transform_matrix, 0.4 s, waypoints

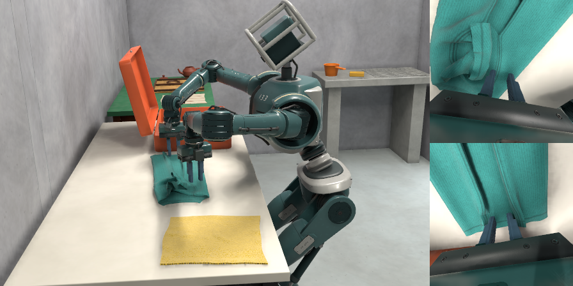R 451 -203 23, 0 0 -100, 100 7 0, 24. L 368 117 35, 1 1 -100, -93 -37 -1, 26. Base. Camera 370 1760 688, -4 -95 -31, -100 5 -3
right matrix: -0.072 0.997 0.000 0.451 0.997 0.072 0.002 -0.203 0.002 0.000 -1.000 0.023; gripper: 0.024
left matrix: 0.374 -0.927 0.008 0.368 -0.927 -0.374 0.012 0.117 -0.008 -0.012 -1.000 0.035; gripper: 0.026
base: 0.000 0.000 0.000

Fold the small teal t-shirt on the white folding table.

right matrix: 0.010 1.000 -0.001 0.450 1.000 -0.010 -0.002 -0.202 -0.002 -0.001 -1.000 0.049
left matrix: 0.527 -0.850 0.006 0.379 -0.850 -0.527 0.005 0.117 -0.002 -0.008 -1.000 0.062; gripper: 0.022
